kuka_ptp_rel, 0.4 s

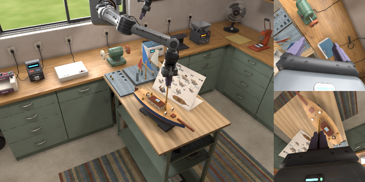R joints 102 63 -125 72 -69 13 -4, 488 -562 365, 0 0 -100, -97 -22 0, 9. L joints -23 130 0 128 -62 26 124, 266 428 459, -34 5 -94, 21 98 -3, 94. Torso joints 771. Base. Camera 363 -1795 1237, -5 79 -61, 100 7 0

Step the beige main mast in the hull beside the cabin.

R: PTP_REL {A1 -1.91, A2 -0.45, A3 0.10, A4 -0.72, A5 1.70, A6 0.02, A7 0.17}
R: GRIP(0.0)
